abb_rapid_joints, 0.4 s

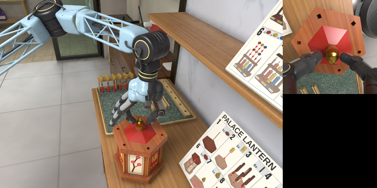R joints -9 67 -90 95 65 91 139, 582 -419 1036, -4 4 -100, -70 71 6, 34, tips 0 -28 175, 30 104 172, 0 30 178, -30 103 172. Torso joints 478. Base. Camera 174 -806 1533, 59 57 -57, 71 -70 3
MoveAbsJ [-8.6,67.4,-90.2,95.0,65.2,90.8,139.5], vmax, fine, tool0;
g_MoveTo 34.1;
Set_thumb [0.0,-27.5,174.8];
Set_index [30.3,103.8,171.6];
Set_middle [0.0,29.9,177.6];
Set_ring [-30.3,103.1,171.9];
Set_torso [477.7];
Set_base [0.0,0.0,0.0];

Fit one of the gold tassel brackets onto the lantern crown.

MoveAbsJ [-9.3,65.3,-92.5,92.6,63.0,93.6,139.3], vmax, fine, tool0;
g_MoveTo 72.0;
Set_thumb [0.0,-49.3,176.4];
Set_index [30.3,124.3,157.6];
Set_middle [0.0,48.1,178.4];
Set_ring [-30.3,123.4,158.6];
